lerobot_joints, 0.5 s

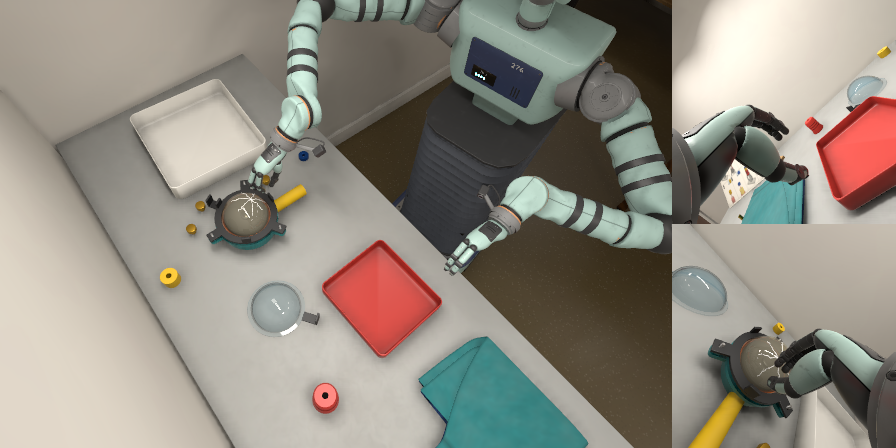R joints 99 63 -94 87 70 -60 91, 683 -258 134, 17 -3 -99, 97 -16 17, 15, tips 13 26 104, 18 53 105, 3 54 105. L joints 51 66 -41 129 35 -79 94, 563 200 168, 55 -5 -83, -83 7 -55, 50, tips 13 -8 104, 18 -70 106, 3 -71 105. Torso joints 195. Base. Camera 999 240 979, -36 -31 -88, -67 75 1
{"right_j1.pos": 98.6, "right_j2.pos": 63.4, "right_j3.pos": -93.8, "right_j4.pos": 87.1, "right_j5.pos": 70.3, "right_j6.pos": -59.6, "right_j7.pos": 90.8, "right_grip.pos": 19, "right_thumb_x.pos": 13.0, "right_thumb_y.pos": 25.8, "right_thumb_z.pos": 103.9, "right_index_x.pos": 17.5, "right_index_y.pos": 52.9, "right_index_z.pos": 105.3, "right_middle_x.pos": 3.2, "right_middle_y.pos": 54.5, "right_middle_z.pos": 105.0, "left_j1.pos": 50.5, "left_j2.pos": 66.1, "left_j3.pos": -40.5, "left_j4.pos": 128.9, "left_j5.pos": 34.8, "left_j6.pos": -79.2, "left_j7.pos": 93.8, "left_grip.pos": 62, "left_thumb_x.pos": 12.9, "left_thumb_y.pos": -7.6, "left_thumb_z.pos": 104.3, "left_index_x.pos": 17.9, "left_index_y.pos": -70.4, "left_index_z.pos": 105.5, "left_middle_x.pos": 3.4, "left_middle_y.pos": -70.7, "left_middle_z.pos": 104.8, "t1.pos": 195.0, "forward.pos": 0.0, "left.pos": 0.0, "turn_left.pos": 0.0}

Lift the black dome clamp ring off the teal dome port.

{"right_j1.pos": 96.3, "right_j2.pos": 63.4, "right_j3.pos": -93.9, "right_j4.pos": 90.0, "right_j5.pos": 64.4, "right_j6.pos": -60.4, "right_j7.pos": 97.7, "right_grip.pos": 18, "right_thumb_x.pos": 13.0, "right_thumb_y.pos": 25.8, "right_thumb_z.pos": 104.5, "right_index_x.pos": 17.5, "right_index_y.pos": 53.3, "right_index_z.pos": 104.9, "right_middle_x.pos": 3.7, "right_middle_y.pos": 52.6, "right_middle_z.pos": 104.9, "left_j1.pos": 50.6, "left_j2.pos": 66.1, "left_j3.pos": -40.5, "left_j4.pos": 128.9, "left_j5.pos": 34.8, "left_j6.pos": -79.2, "left_j7.pos": 93.8, "left_grip.pos": 63, "left_thumb_x.pos": 12.6, "left_thumb_y.pos": -7.0, "left_thumb_z.pos": 105.0, "left_index_x.pos": 17.9, "left_index_y.pos": -70.1, "left_index_z.pos": 105.5, "left_middle_x.pos": 3.4, "left_middle_y.pos": -70.7, "left_middle_z.pos": 104.8, "t1.pos": 195.0, "forward.pos": 0.0, "left.pos": 0.0, "turn_left.pos": 0.0}
